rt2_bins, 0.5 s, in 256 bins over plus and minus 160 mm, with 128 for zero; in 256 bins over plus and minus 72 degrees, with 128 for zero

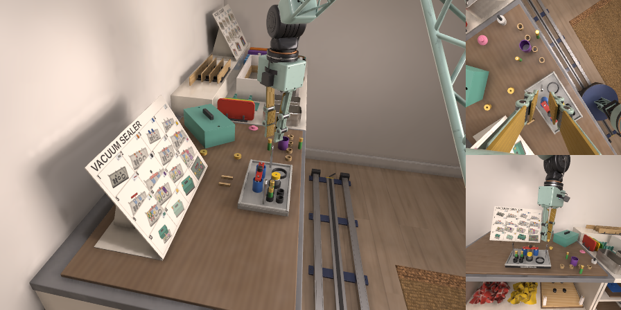R 445 -685 178, 0 2 -100, -77 64 1, 30. Base. Camera 387 226 674, 17 -82 -55, -97 -22 2

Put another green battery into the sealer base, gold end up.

0 142 33 120 128 129 87 211 128 128 128
